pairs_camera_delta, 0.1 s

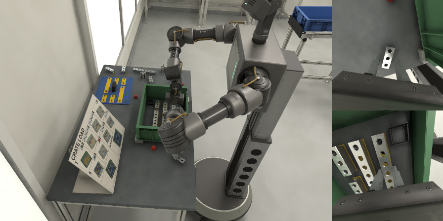R 47 -5 1551, -5 73 68, 100 7 0, 25. L 63 230 1281, -5 73 68, 63 -51 59, 41. Base. Camera 1096, 5 -73 -68

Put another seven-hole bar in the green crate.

R: position x=+0 y=+5 z=+5 rotation rx=+0.0 ry=-0.1 rz=+0.0 grip=-25 | L: position x=+0 y=-1 z=+2 rotation rx=+0.2 ry=+0.5 rz=+0.6 grip=+1 | base forward=+0 left=+0 turn_left=+0.0
